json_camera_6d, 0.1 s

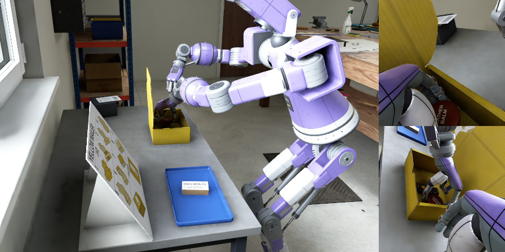R -67 -157 1774, -3 92 38, -41 34 -85, 31, tips 15 24 124, 24 70 125, 6 70 125, -10 40 66. L -111 -30 1669, 3 80 59, 98 10 -18, 49, tips 15 -13 124, 24 -76 125, 6 -77 125, -10 -42 56. Base. Camera 655, 2 -92 -39
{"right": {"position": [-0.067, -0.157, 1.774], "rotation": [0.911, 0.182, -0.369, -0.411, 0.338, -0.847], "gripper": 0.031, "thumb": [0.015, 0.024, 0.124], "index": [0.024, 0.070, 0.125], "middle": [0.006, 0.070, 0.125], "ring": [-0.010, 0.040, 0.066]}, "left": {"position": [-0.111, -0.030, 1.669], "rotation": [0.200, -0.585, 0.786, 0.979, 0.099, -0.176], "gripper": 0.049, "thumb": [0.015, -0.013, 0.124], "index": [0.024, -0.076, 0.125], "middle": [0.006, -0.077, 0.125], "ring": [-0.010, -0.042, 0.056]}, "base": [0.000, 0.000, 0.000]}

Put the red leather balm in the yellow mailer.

{"right": {"position": [-0.067, -0.157, 1.774], "rotation": [0.911, 0.182, -0.369, -0.411, 0.338, -0.847], "gripper": 0.031, "thumb": [0.015, 0.024, 0.124], "index": [0.024, 0.070, 0.125], "middle": [0.006, 0.070, 0.125], "ring": [-0.010, 0.040, 0.065]}, "left": {"position": [-0.111, -0.019, 1.674], "rotation": [0.202, -0.587, 0.784, 0.979, 0.101, -0.177], "gripper": 0.034, "thumb": [0.016, -0.028, 0.122], "index": [0.023, -0.069, 0.124], "middle": [0.006, -0.069, 0.123], "ring": [-0.010, -0.042, 0.056]}, "base": [0.000, 0.000, 0.000]}
